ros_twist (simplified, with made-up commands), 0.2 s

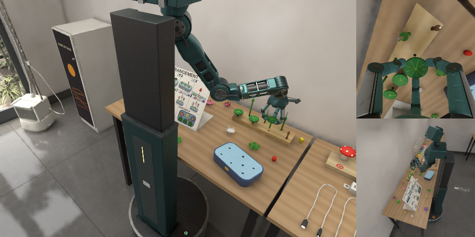R 405 -385 115, 0 -1 -100, -100 5 0, 49, tips 0 -32 152, 28 16 152, -28 16 152. Base. Camera -672 -555 845, 64 47 -61, 60 -80 1

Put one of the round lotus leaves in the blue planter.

twist: {linear: {x: -0.122, y: 0.016, z: 0.074}, angular: {x: 0.01, y: 0.00, z: -0.16}}
gripper: {position: 0.034}
thumb: {thumb_x: 0.000, thumb_y: 0.000, thumb_z: 0.000}
index: {index_x: 0.000, index_y: 0.000, index_z: 0.000}
middle: {middle_x: 0.000, middle_y: 0.000, middle_z: 0.000}
cmd_vel: {linear: {x: 0.000, y: 0.000}, angular: {z: 0.00}}
